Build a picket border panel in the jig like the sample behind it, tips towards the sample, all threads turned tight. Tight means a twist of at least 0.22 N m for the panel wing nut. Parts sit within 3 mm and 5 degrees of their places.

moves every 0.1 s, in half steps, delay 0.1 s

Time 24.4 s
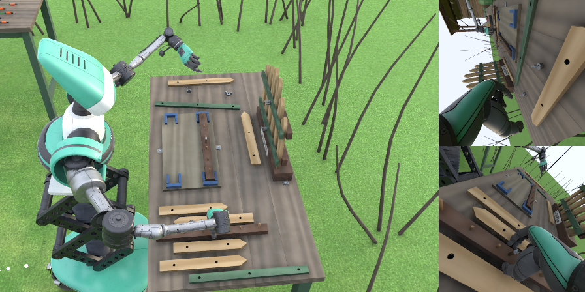C545 R502847481500600500490500600040t515520624i523575626m506574625r490540566l479539560e429783441 L482826718579560508489500599036t515488624i516419625m506456575r490460566l479461560e393808677

Rm500502501
Rr500500499
hold
Rm500504502
Rt500506499i500493499m500497501
R499502502t500506500
Rm500496501
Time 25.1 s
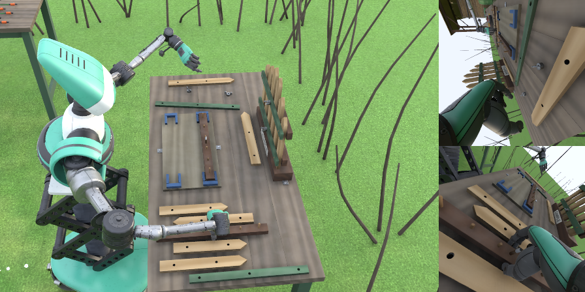C545 R502848481501600500490500600035t515521624i523571625m506571625r490540566l478539560e429783441 L482826718579560508489500599036t515488624i516419625m506456575r490460566l479461560e393808677

Rt500502500i500499500m499500500
Rt501508498i500498499m500498499r500500499l501500498
Rt501513497i500495499m500496498r500500497
Rt501515497i499494499m500494498l501500497
Ri499493499m500493498r500500497
R498488499t501514497r500500497l501500497e498490499
R498470499r500500497e495482497
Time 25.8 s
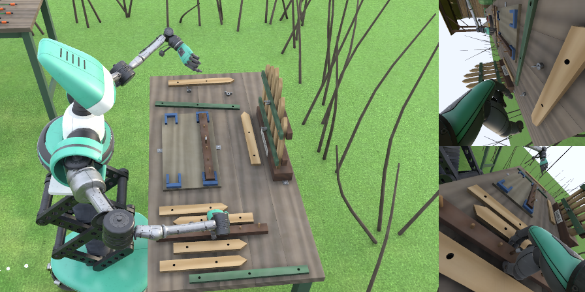C545 R502848482500600500490500600031t515523624i523570625m506569625r490540562l479539557e429783441 L482826718579560508489500599036t515488624i516419625m506456575r490460566l479461560e393808677

R500440500r500500497l500500498
R500414500r500500497l500500498
R492402514500506500500
R481410540500516500500r500501498l500501498
R469436568500528500500
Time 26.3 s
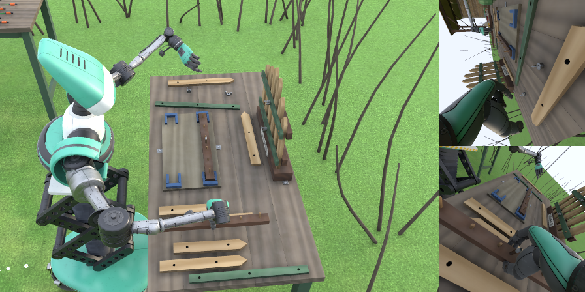C545 R501831483500600500493500600031t515523624i523570625m507569625r491540558l479540553e427779439 L482826718579560508489500599036t515488624i516419625m506456575r490460566l479461560e393807677

R461468586500536500500
R457490596500540500500r499501499l500501499
R457500600500540500500
R457500600502542501500e488490493
R455500599502542501500r500502499l500501499
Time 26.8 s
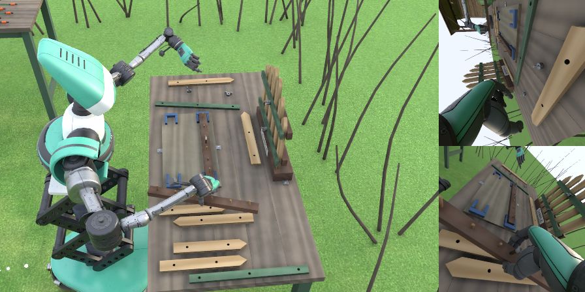C545 R492825506501600499524501597031t515523624i523570625m507569625r490541557l478541552e421777436 L482826718579560508489500599036t515488624i516419625m506456575r490460566l479461560e393807677

R456498597502542501500
R458498598500542500500
R458498598500542500500
R457498600501542498500
R458498598503542499500
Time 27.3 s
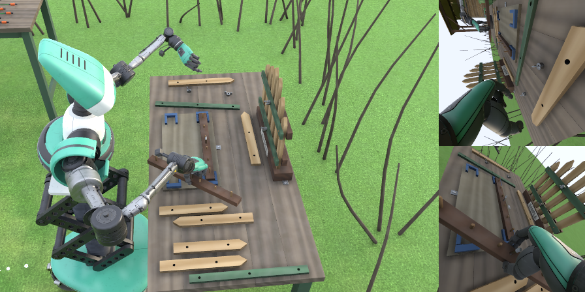C545 R482825531500600499556500583031t515523624i523570625m507569625r490543556l478542551e424774438 L482826718579560508489500599036t515488624i516419625m506456575r490460566l478461560e393808677

R458498598503542499500e569472560
R458498598502542501500e578468577
R460498599500542500500e584468594
R460498599501542498500e582470609
R458500598501544498500e576470627
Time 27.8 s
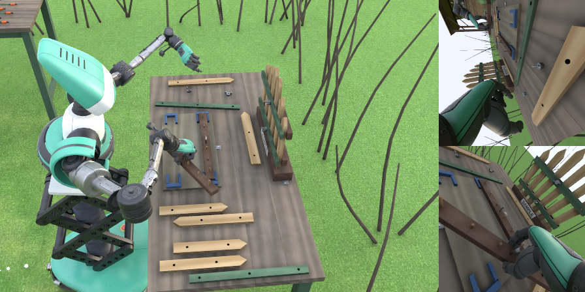C545 R472825556501600500581500559031t515523624i523570625m507569625r490543556l478542551e442767454 L482826718579560508489500599036t515488624i516419625m506456575r490460566l478461560e392807677

R458498598503542499500e563474640
R458498598502542501500e550478651
R460498599501542498500
R458502598500540500500
R462516587500534500500
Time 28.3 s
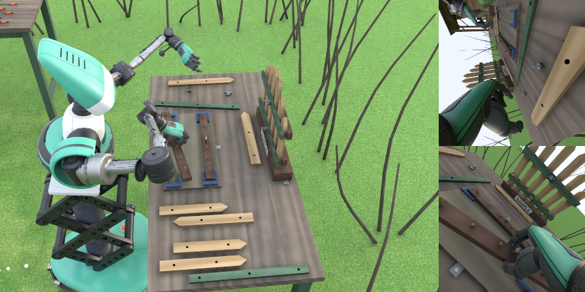C545 R462825581502600500597499526031t515523624i523570625m507569625r490543556l478542551e457762488 L482826718579560508489500599036t515488624i516419625m506456575r490460566l479461560e392808677

R471540564500526500500
R483558536501516498500e501526566
R494558515e501524533
R499542502e502514508
R499520497
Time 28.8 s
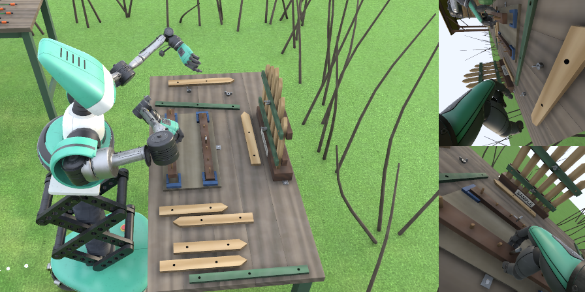C545 R457836593502600500599498510031t515523624i523570625m507569625r490543556l478542551e458766512 L482826718579560508489500599036t515488624i516419625m506456575r490460566l479461560e392808677

hold
hold
hold
hold
R500498500
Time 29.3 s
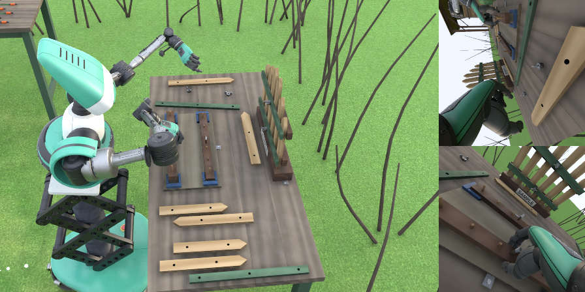C545 R457838593502600500599498510031t515523624i523570625m507569625r490543556l478542551e458767512 L482826718579560508489501599036t515488624i516419625m506456575r490460566l479461560e393807677

Rl501499502
hold
hold
Rl501499502
hold
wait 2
